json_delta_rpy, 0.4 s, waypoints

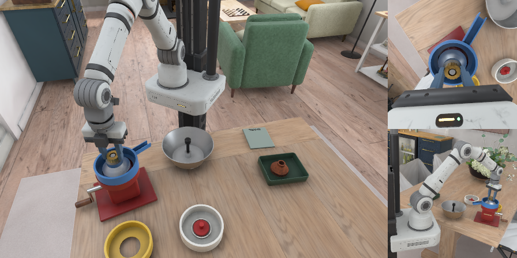R 641 143 205, 0 0 -100, -41 91 0, 37. Base. Camera 972 600 756, -67 -35 -66, -47 88 0

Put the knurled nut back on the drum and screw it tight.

{"arm": {"position": {"x": 0.2, "y": 0.0, "z": 0.2}, "grip": 0.44}}
